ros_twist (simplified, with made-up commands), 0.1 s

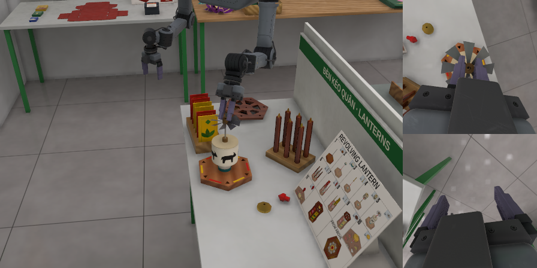R 260 -293 132, 0 0 -100, 0 -100 0, 94. L 575 408 265, 54 17 -82, 29 -96 0, 21. Base. Camera 1708 1228 1080, -65 -54 -54, -63 78 -2

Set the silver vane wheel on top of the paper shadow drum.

right_twist: {linear: {x: 0.000, y: 0.000, z: 0.000}, angular: {x: 0.00, y: 0.00, z: 0.00}}
right_gripper: {position: 0.094}
left_twist: {linear: {x: -0.001, y: 0.000, z: -0.025}, angular: {x: 0.00, y: 0.00, z: 0.00}}
left_gripper: {position: 0.015}
cmd_vel: {linear: {x: 0.000, y: 0.000}, angular: {z: 0.00}}
